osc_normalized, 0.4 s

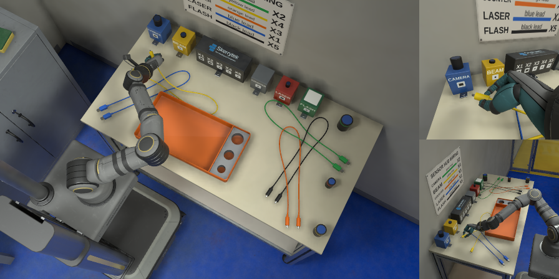R 609 92 73, 44 56 -70, 78 -62 0, 3, tips 14 28 104, 13 51 105, 6 38 52. Base. Camera -44 -604 1619, 28 20 -94, 50 -87 -3

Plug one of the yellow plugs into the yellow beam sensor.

[0.067, -0.111, 0.002, -0.008, -0.001, -0.434, 1.00, 0.001, 0.025, -0.011, 0.006, -0.026, -0.014, 0.000, 0.000, 0.000, 0.000, 0.000, 0.000]
